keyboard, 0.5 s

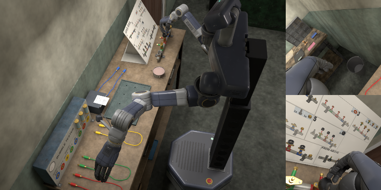R 113 1291 1627, 0 100 0, -80 0 59, 6, tips 15 36 124, 23 57 126, 6 57 125, -10 40 66, -22 39 60. L -184 1087 511, 0 100 0, 59 -1 81, 96, tips 15 12 123, 21 -106 124, 4 -106 125, -13 -107 122, -28 -104 102. Base. Camera 1428, -3 78 63, 100 3 0

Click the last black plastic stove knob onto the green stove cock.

R> a39 r6 s90 q10 z41 thumb 0 -19 0 index 0 19 0 middle 0 19 0
